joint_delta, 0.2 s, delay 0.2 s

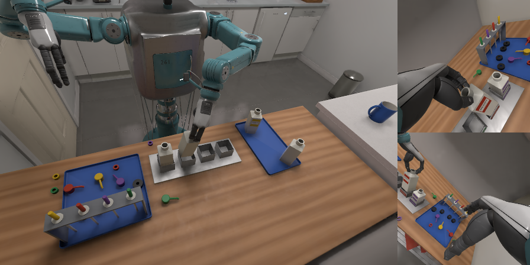R joints 31 97 19 116 99 -92 28, 373 -416 395, 0 0 -100, 100 0 0, 96, tips 15 -12 123, 21 106 124, 4 106 125. L joints 100 5 -87 68 78 -63 44, 571 -84 208, -16 -13 -98, -89 44 9, 21, tips 15 -29 124, 23 -64 125, 7 -65 125. Torso joints 310. Base. Camera 959 -300 710, -57 35 -75, 42 90 10

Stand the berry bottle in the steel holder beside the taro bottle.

R499501500500500501500500 L492512492527475517521486t501489497i499504499m500507498 B500500500
